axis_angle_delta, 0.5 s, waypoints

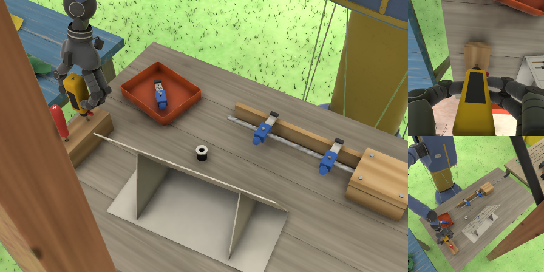R 991 -396 148, 33 5 -94, -14 99 0, 36, tips 0 -31 158, 15 28 159, -15 27 160. Camera 1431 461 1043, -47 -44 -76, -65 76 -4

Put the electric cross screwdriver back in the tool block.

position: -0.3 0.0 -0.1; rotation: 0.01 -1.00 -0.07 0.4; gripper: 2.1; thumb: 0.0 1.6 -0.7; index: 0.0 -1.3 -0.5; middle: 0.0 -1.3 -0.5
